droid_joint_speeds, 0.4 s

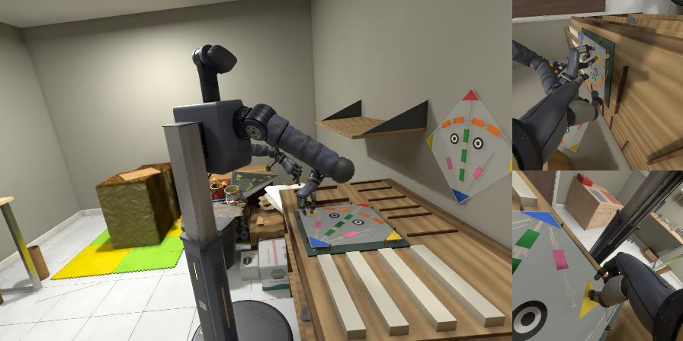R joints 31 49 -58 99 88 -102 -112, 305 -257 897, -12 -7 -99, -92 38 8, 12, tips 15 28 125, 15 65 126, 7 44 74, -10 40 66, -21 39 59. L joints 59 21 -84 84 108 -37 -130, 509 -113 986, 53 -62 -58, 80 58 12, 0, tips 33 -78 95, 27 -143 97, 5 -41 64, -10 -37 61, -22 -37 55. Torso joints 842. Base. Camera -640 -823 1427, 71 65 -27, 65 -76 -11

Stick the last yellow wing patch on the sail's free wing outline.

[0.00, 0.00, 0.00, 0.00, 0.00, 0.00, 0.00, 0.87, 0.002, 0.001, -0.003, 0.000, 0.000, 0.000, 0.000, 0.000, 0.000, 0.000, 0.000, 0.000, 0.000, 0.000, 0.000, -0.19, -0.42, -0.06, -0.38, -0.16, 0.15, -0.03, 1.00, 0.000, 0.000, 0.000, 0.000, 0.000, 0.000, 0.000, 0.000, 0.000, 0.000, 0.000, 0.000, 0.000, 0.000, 0.000, 0.000, 0.000, 0.000, 0.000]
